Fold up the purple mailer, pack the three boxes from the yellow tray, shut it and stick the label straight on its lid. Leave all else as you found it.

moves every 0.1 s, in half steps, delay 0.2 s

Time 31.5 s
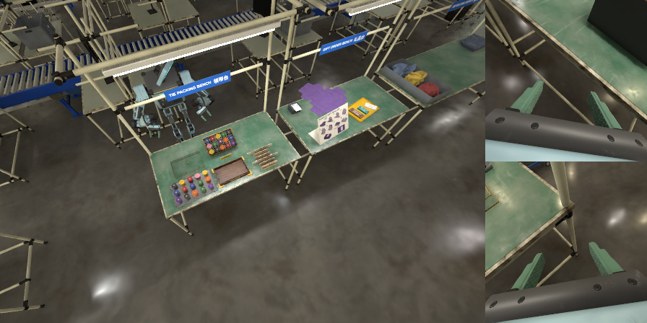C559 R249905573494573432400500509080e186904621 L385906638557573462445500416080e382908716

B501471500
B501470500
B500468500
B500467500
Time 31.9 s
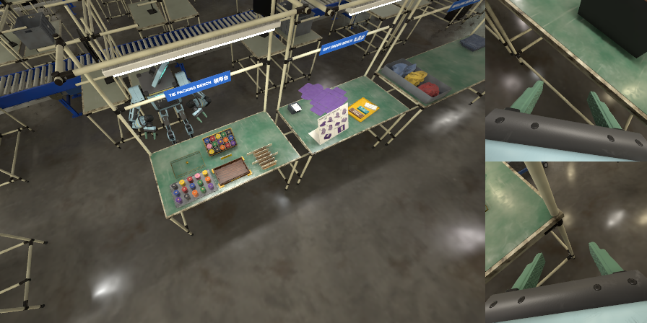C559 R238905568494573432400500509080e175904616 L374906633557573462445500417080e371908711

B500466500
B500466500
B501465500
B501464500
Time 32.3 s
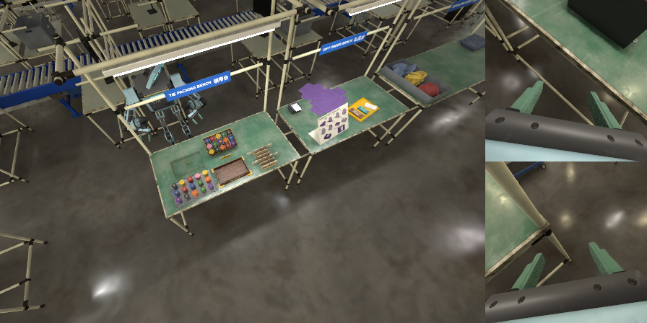C559 R227905562494573432400500509080e163904609 L363906627557573462445500417080e359908704

B500463500
B500463499
B500462499
B500461500
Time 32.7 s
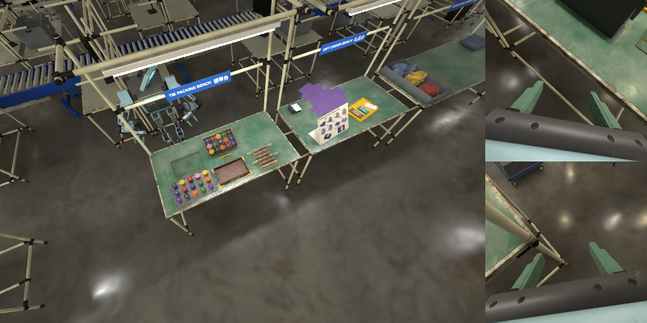C559 R212905554494573432400500509080e149904603 L348906619557573462445500417080e345908698

B501461500
B501461500
B500460500
B500459500
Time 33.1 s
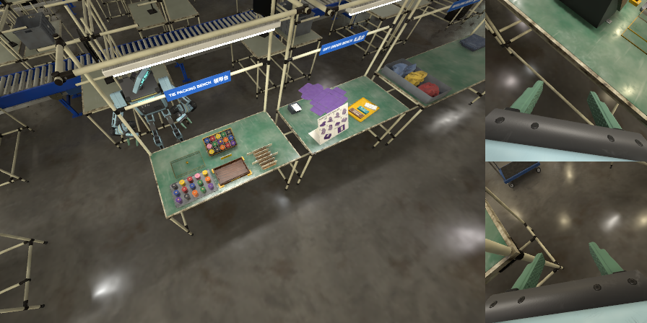C559 R199905548494573432400500509080e134904595 L335906613557573462445500417080e330908690

B500459500
B501459500
B501458500
B500458499
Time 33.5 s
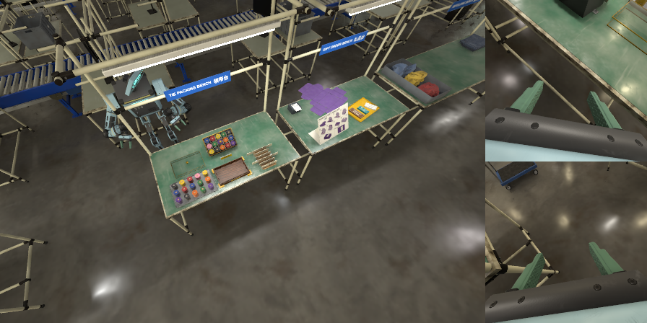C559 R183905541494573432400500509080e119904588 L319906606557573462445500417080e315908682

B500458499
B500458500
B501458500
B501458500
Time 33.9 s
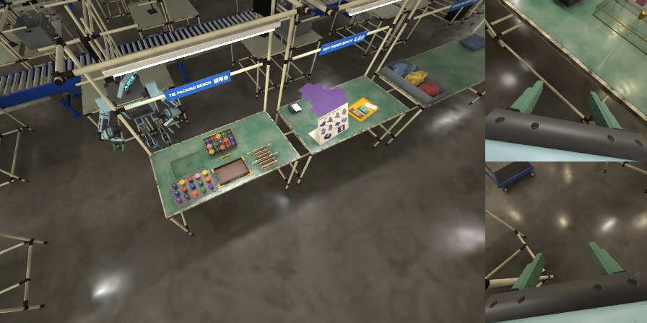C559 R167905533494573432400500509080e102904580 L303906597557573462445500417080e299908674

B500458500
B500458500
B500459500
B501459500
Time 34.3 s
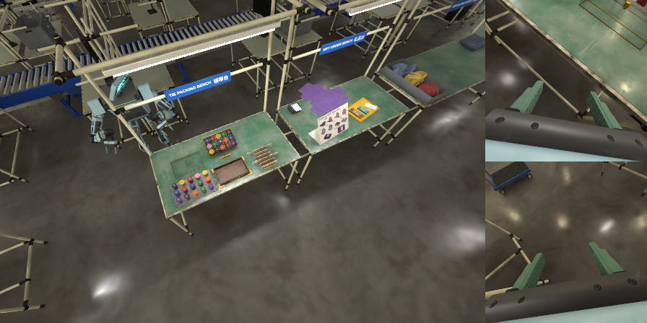C559 R151905524494573432400500509080e086904572 L287906589557573462445500417080e282908666

B501459500
B500459499
B500459499
B500460500
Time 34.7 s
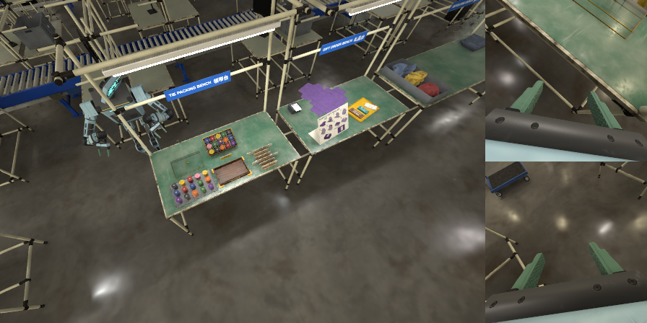C559 R133905516494573432400500509080e070904564 L269906580557573462445500417080e266908658

B501461500
B501461500
B500461500
B500462500
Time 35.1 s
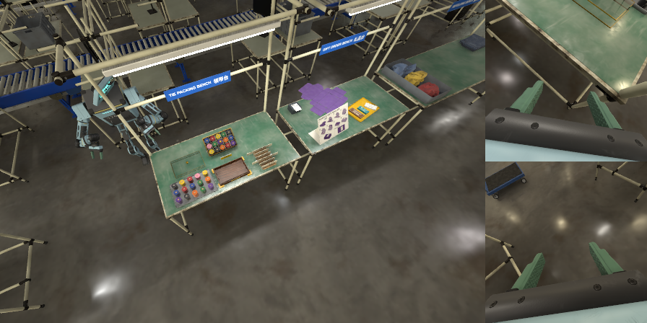C559 R117905508494573432400500509080e055904557 L253906573557573462445500417080e251908651

B500463500
B500464500
B500465500
B501465500
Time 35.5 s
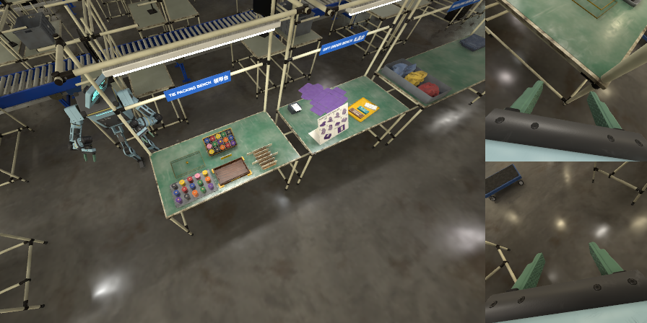C559 R102905501494573432400500509080e040904549 L238906566557573462445500417080e236908643

B501466500
B500467499
B500468499
B500468500
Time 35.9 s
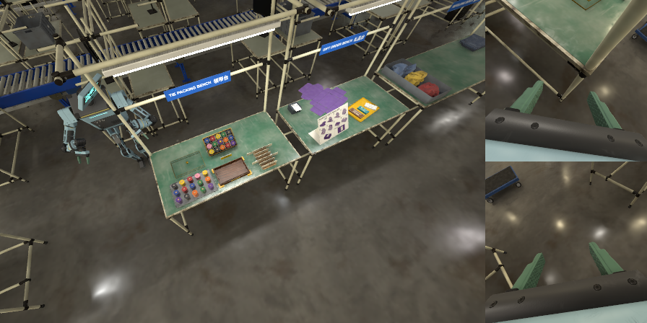C559 R089905494494573432400500509080e026904543 L225906559557573462445500417080e223908637

B500470500
B500471500
B501472500
B501473500
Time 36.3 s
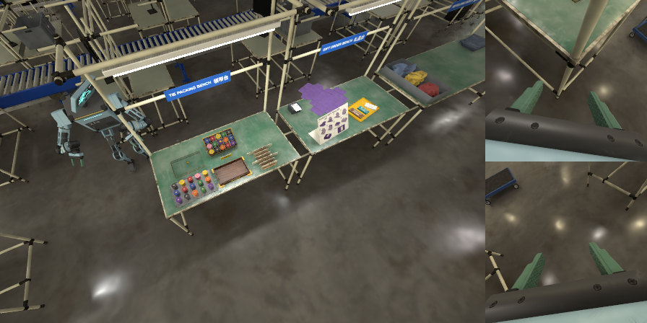C559 R076905489494573432400500509080e014904537 L213906553557573462444500417080e210908631

B500475500
B500476500
B500477500
B500478500
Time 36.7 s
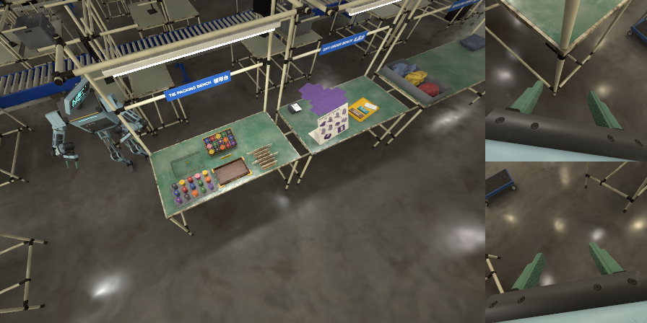C559 R066905483493573432400500509080e004904532 L202906547557573462444500417080e200908626

B500479500
B500480500
B500482500
B500483500
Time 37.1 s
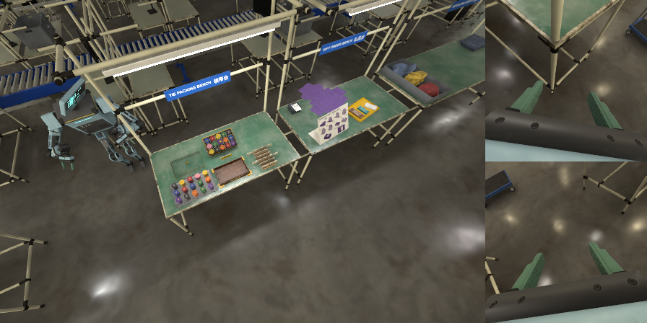C559 R057905479493573432400500509080e000904528 L194906544557573462444500417080e191908622

B501485500
B501486500
B500488500
B500489500
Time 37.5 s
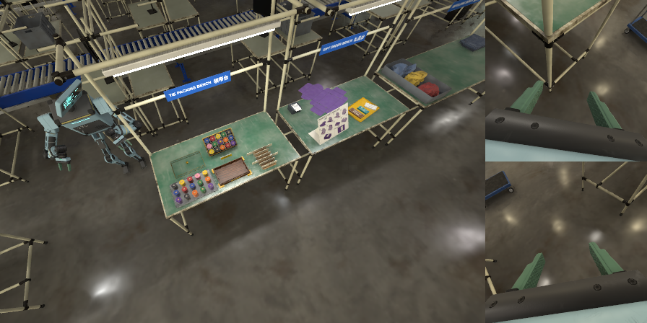C559 R051905476494573432400500509080e000904524 L187906540557573462444500417080e185908618

B500491500
B500492500
B500493499
B500494500
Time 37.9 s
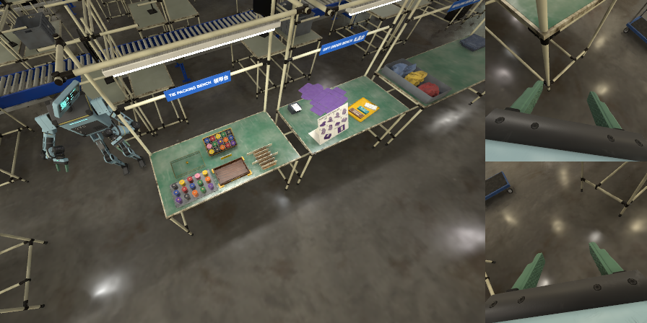C559 R046905474493573432400500509080e000904522 L183906538557573462444500417080e181908616

B500496500
hold
hold
B503499500
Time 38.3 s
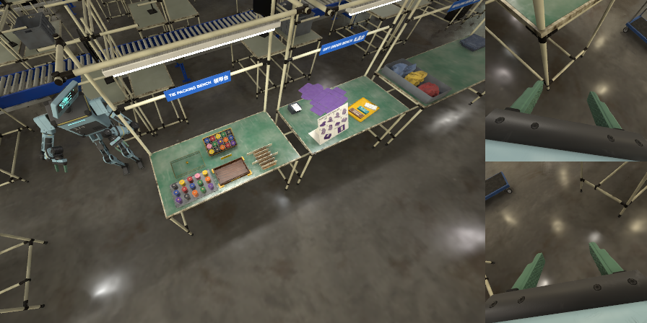C559 R044905473493573432400500510080e000904521 L180906537557573462444500417080e178908615

B507497500
B513494500
B518492500
B524490500
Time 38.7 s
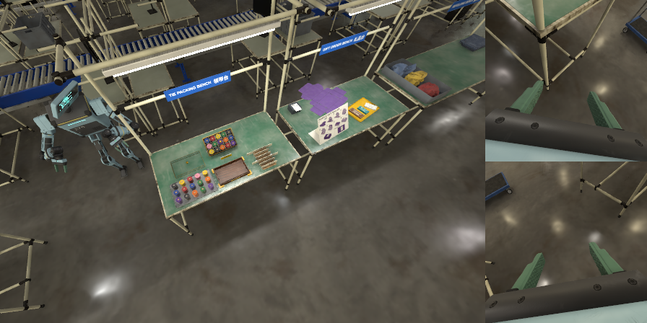C559 R044905472493573432400500510080e000904520 L181906536557573462444500417080e178908614

B528489500
B533487500
B537485500
B541483500
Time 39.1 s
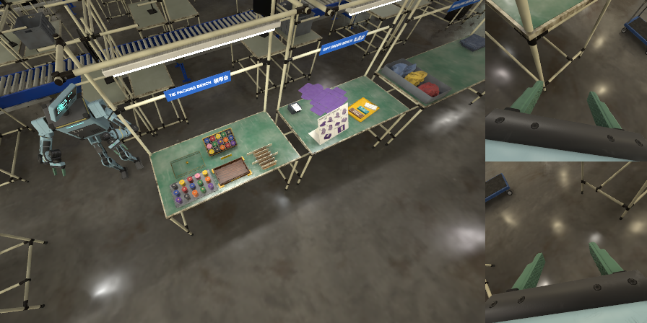C559 R044905463493573432400500510080e000904510 L181906527557573462444500417080e179908603

B545482500
B549481500
B553479500
B556478500
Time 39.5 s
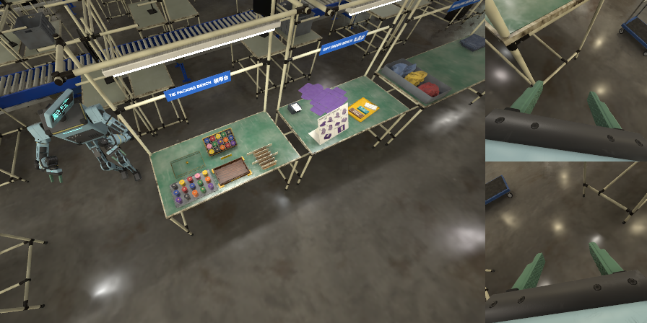C559 R046905445493573432400500510080e000904491 L182906509557573462444500417080e180908585

B559476501
B561475501
B564474500
B566474500
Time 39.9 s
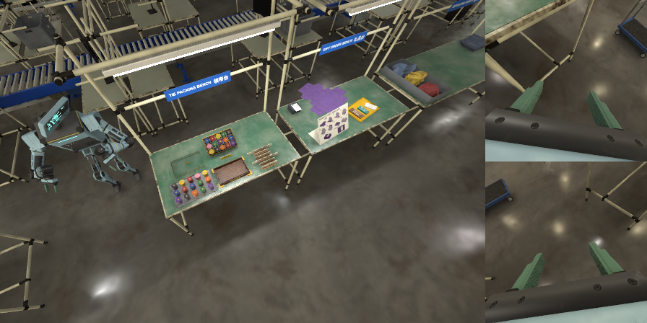C559 R048905417493573432400500509080e000904465 L184906481557573462444500417080e182908559

B568473500
B568473500
B569472500
B570472500
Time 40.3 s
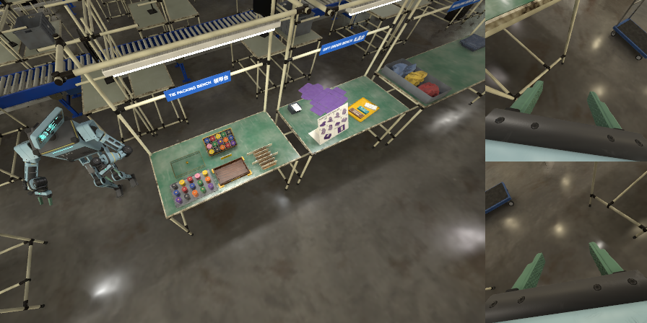C559 R049905390494573432400500509080e000904435 L186906455557573462445500417080e184908529

B571472500
B570472500
B569472500
B567473500
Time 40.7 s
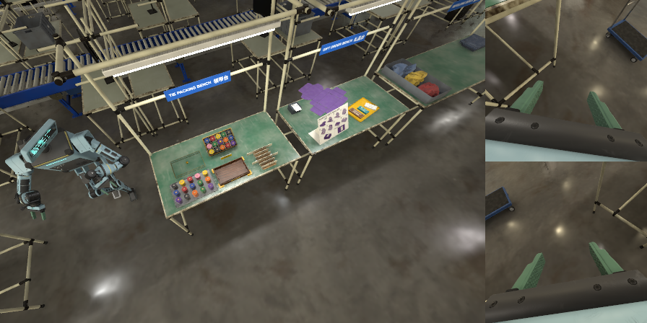C559 R051905358494573432400500509080e000904403 L188906423557573462444500417080e186908497

B566474500
B564474501
B562475501
B560476500
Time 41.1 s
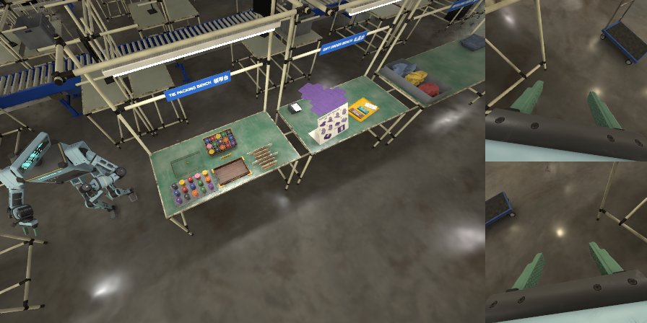C559 R054905323494573432400500509080e000904371 L190906387557573462445500417080e188908465

B557477500
B554478500
B550480500
B546482500
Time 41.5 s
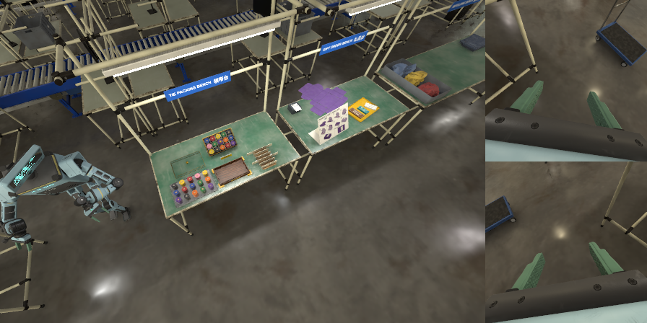C559 R056905295494573432400500509080e000904343 L192906359557573462445500417080e189908437

B542483500
B538485500
B533487500
B529489500
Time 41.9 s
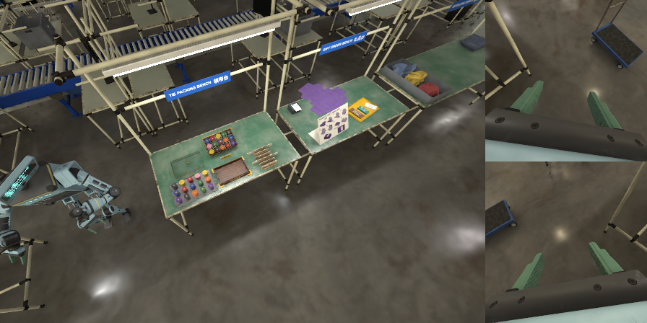C559 R057905273494573432400500509080e000904321 L193906338557573462445500417080e191908416

B524490500
B519492500
B514494500
B509497500
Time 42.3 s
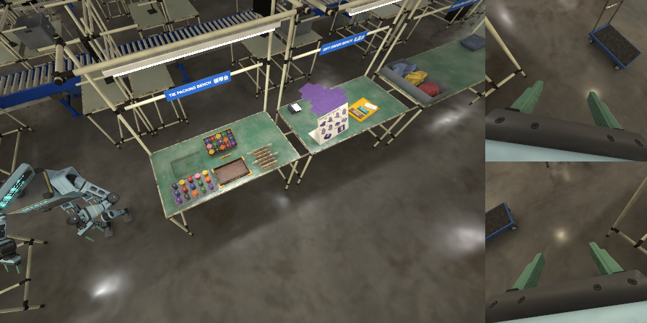C559 R058905259494573432400500509080e000904308 L194906324557573462445500417080e192908402

hold
hold
hold
hold
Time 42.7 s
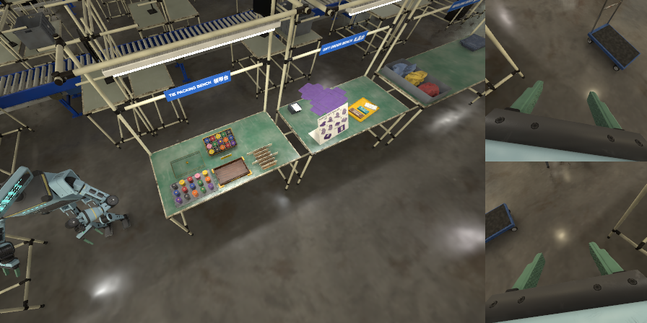C559 R058905255494573432400500509080e000904303 L195906319557573462445500417080e192908397

hold
hold
hold
hold
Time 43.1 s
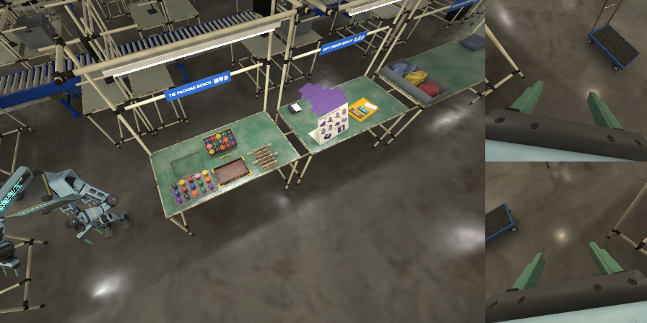C559 R058905255494573432400500509080e000904303 L195906320557573462445500417080e192908398

Le522480502
L499498498e544458505
Le551444505
Le549442505
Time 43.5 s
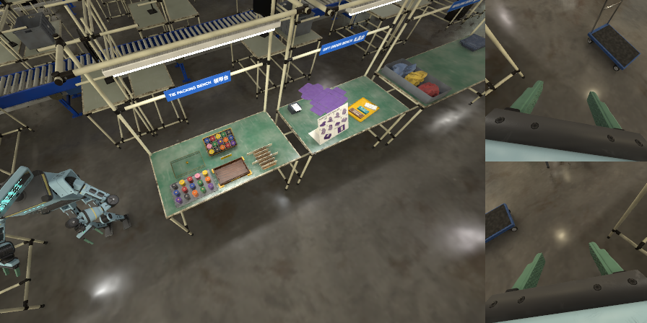C559 R058905255494573432400500509080e000904303 L195906319557573462445500417080e194906398

L500500500500500500500e546442504
Le540442502
Le537442500
Le531442498
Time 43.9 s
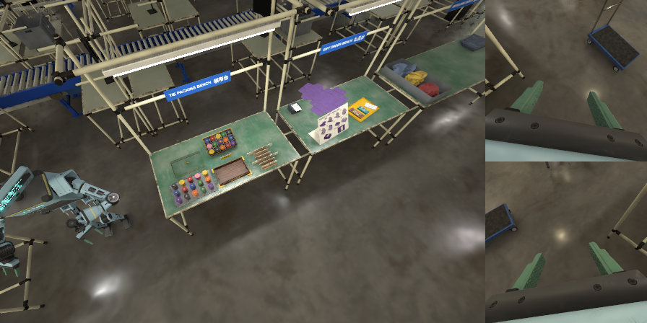C559 R058905255494573432400500509080e000904303 L195906319558573462445500417080e204894398

Le529442498
L499498498e525442495
Le522444494
Le519446494
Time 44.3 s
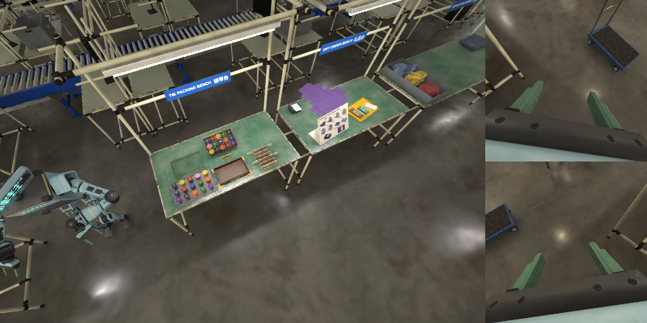C559 R058905255494573432400500509080e000904303 L195906320557573462445500417080e211882398

Le515446494
L499498498e514444492
Le511446491
L500500500500502500500e508452493
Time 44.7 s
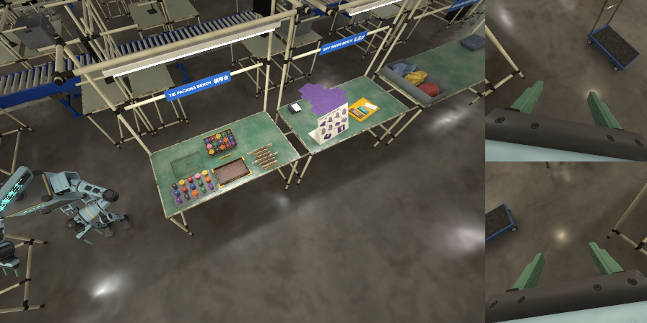C559 R058905255494573432400500509080e000904303 L195906320557573462445500417080e215870397

Le508446493
L500500500500500500500e505446488
L499500498e502448487
Le501458490
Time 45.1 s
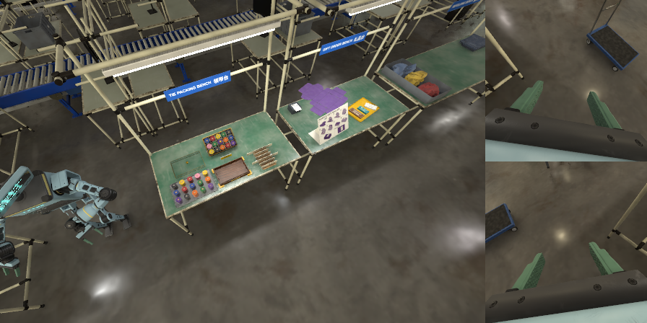C559 R058905255494573432400500509080e000904303 L195906320557573462444500417080e217859395

hold
hold
hold
hold
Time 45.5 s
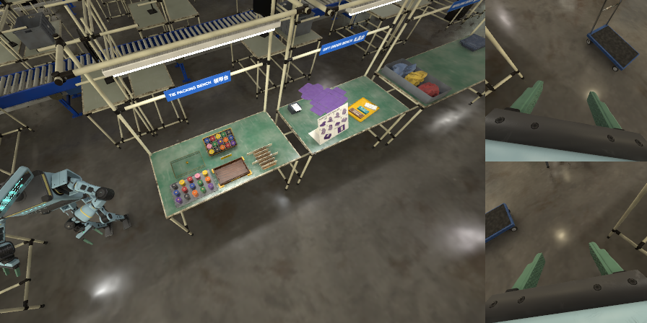C559 R058905255494573432400500509080e000904303 L195906319557573462445500417080e217851393

hold
B501500501
B503500502
B507499504
B511499506
B515499509
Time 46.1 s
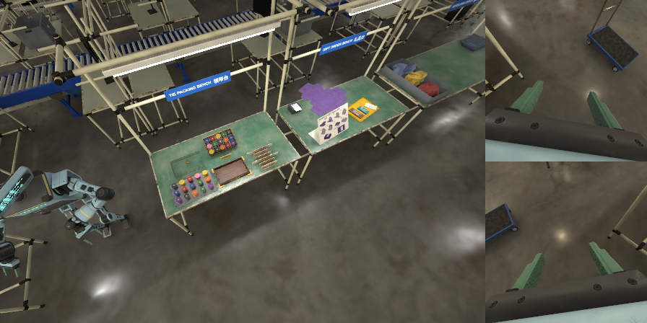C559 R059905254494573432400500509080e000904302 L195906319557573462445500416080e218851393

B518499511
B521498513
L500500500 B524498515
B527498517
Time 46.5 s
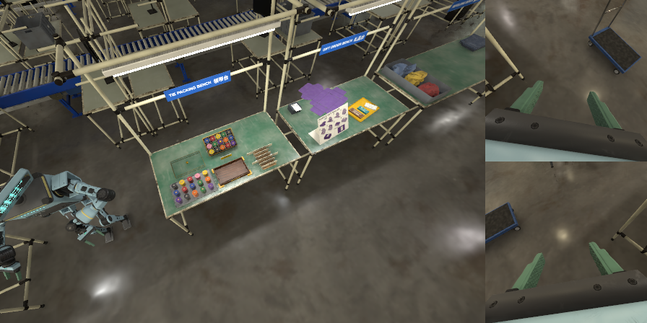C559 R066905248496573432400500506080e001904295 L200906316558573464447500415080e220851391

B531497519
B534497521
B537497523
B540497525
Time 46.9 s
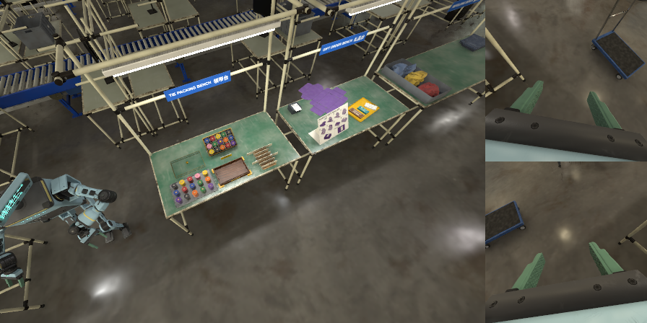C559 R078905236499573432400500501080e010904281 L209906312560573467452500412080e224851387

B543497526
B546497528
B548497530
B551497532
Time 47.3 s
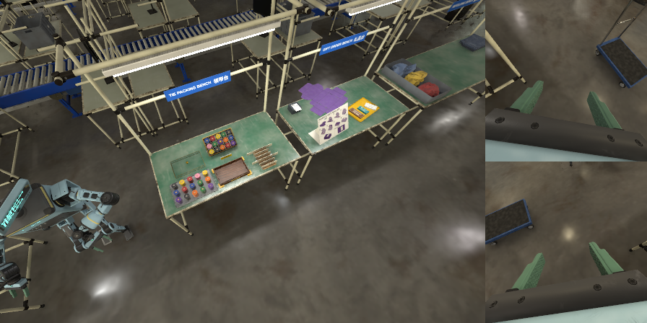C559 R097905221505573432400500493080e026904261 L221906306562573472459500409080e231851383

B554496533
B557496534
B559496536
B561497538
